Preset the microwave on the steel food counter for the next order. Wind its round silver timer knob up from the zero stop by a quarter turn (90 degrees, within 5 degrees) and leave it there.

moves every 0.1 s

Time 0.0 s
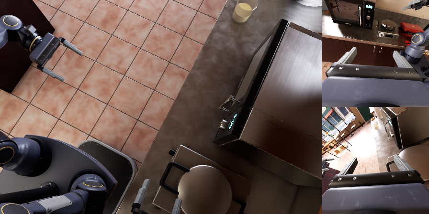C575 R503686234533540586577541452110e417641217 L421702339582535455454492411110e338648304

R500500499 L500499499
R506503501500500499500
R515509505499501498494
R526516509497502496500
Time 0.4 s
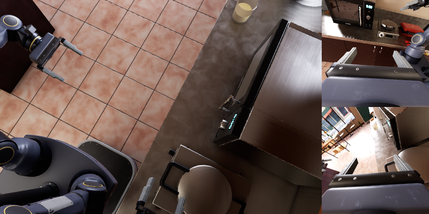C575 R507689235534540585577539450104e419641216 L421702339582535455454492411110e338648304

R535522513496503495491
R541525517495505494500
R544526520493507493496
R545526524491509492500 L499500499
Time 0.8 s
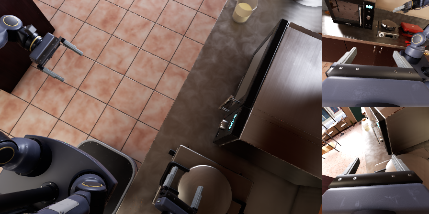C575 R525699243544544578576527442096e429639212 L421702339582535455455492411110e338648304

R544524526490510492496
R541522527489512492500
R537520528488514493496
R530518528488515494500
